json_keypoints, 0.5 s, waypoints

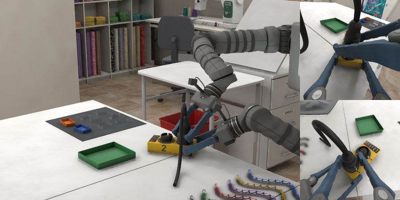R 670 19 71, 71 17 -68, 23 -97 0, 51. L 644 24 25, 66 -57 -49, -65 -76 0, 74. Camera 1390 1411 661, -38 -88 -29, -92 40 -1
{"right": {"points": [583.8, -1.2, 152.5, 661.5, 53.3, 70.9, 677.7, -16.1, 71.2]}, "left": {"points": [565.2, 92.1, 83.3, 613.6, -12.0, 24.6, 675.1, 59.3, 24.5]}}

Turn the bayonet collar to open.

{"right": {"points": [592.1, -23.5, 152.7, 653.0, 46.9, 70.9, 683.7, -6.2, 71.2]}, "left": {"points": [565.5, 91.2, 83.1, 616.9, -9.4, 24.6, 672.3, 54.6, 24.5]}}
